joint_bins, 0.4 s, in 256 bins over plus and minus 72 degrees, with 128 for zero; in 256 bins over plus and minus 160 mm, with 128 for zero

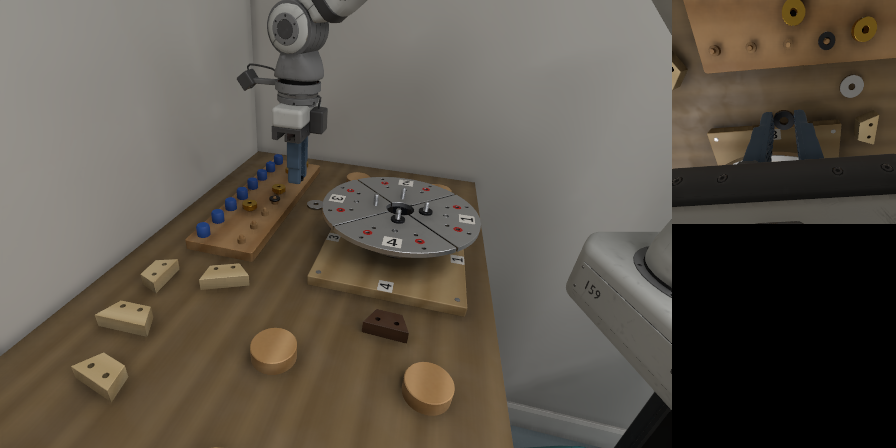R joints 29 39 92 0 50 -11, 572 -287 119, 0 0 -100, -32 -95 0, 21. Torso joints 554. Base. Camera 575 338 388, -10 -86 -51, -99 9 6

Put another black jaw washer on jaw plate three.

128 106 159 128 119 128 0 128 128 128 128
